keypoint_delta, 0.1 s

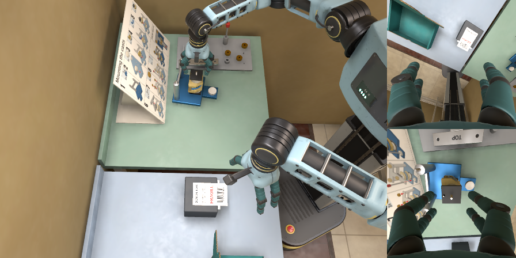R 32 980 782, 0 100 -1, 100 0 -9, 60, tips 19 -39 131, 19 38 131, -19 38 131, -19 -38 131. L 158 754 259, 0 100 0, -43 0 90, 112, tips 19 66 131, 19 -66 131, -19 -66 131, -19 66 131. Camera 1139, 2 88 47, 100 -2 0

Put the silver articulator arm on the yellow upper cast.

R500498500496500500505499499t500500500i500501500m500500500r500500500 L500500500499500500500500501
